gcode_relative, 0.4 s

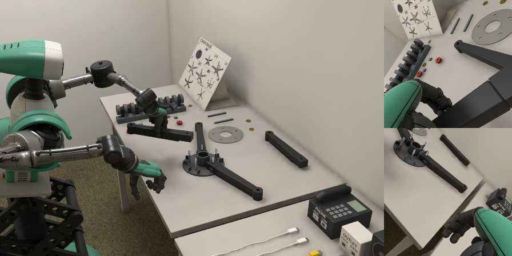R 348 -454 183, 0 0 -100, 96 27 0, 50, tips 15 14 124, 23 79 125, 6 79 125, -10 40 66, -22 39 60. L 529 -5 127, -4 3 -100, -61 -79 0, 26, tips 14 -27 124, 23 -67 125, 6 -67 125, -10 -43 56, -22 -42 50. Base. Camera 102 -1508 954, 31 83 -46, 93 -37 -3

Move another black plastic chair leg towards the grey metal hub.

T1 G91 G1 X0.0 Y0.0 Z0.0 A0.0 B0.0 C0.0 S50.5
T2 G91 G1 X1.1 Y-4.8 Z-7.9 A0.1 B-0.1 C1.4 S10.7
T2 M100 (thumb) 0.9 0.0 -0.1
